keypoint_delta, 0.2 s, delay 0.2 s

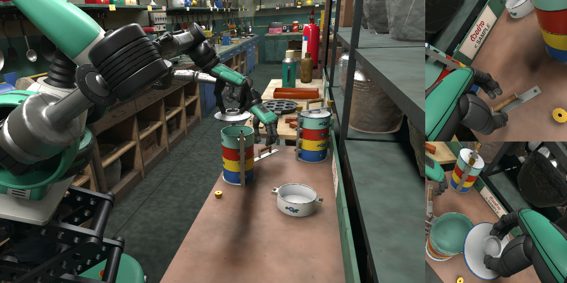R 43 245 829, -1 100 0, 100 1 7, 34, tips 15 21 124, 24 70 125, 6 71 125, -10 43 56, -22 42 51. L 169 444 1060, 0 100 2, -65 -2 76, 32, tips 15 -23 124, 24 -70 125, 7 -71 125, -10 -40 66, -21 -39 60. Base. Camera 507, -2 38 92, 100 6 0

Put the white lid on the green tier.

R518541566518501513487500492t502524493i498488497m500488496r500500500l500500500 L500501500502500497497499503t500501500i500500500m500500500r500500500l499500500 B500500500
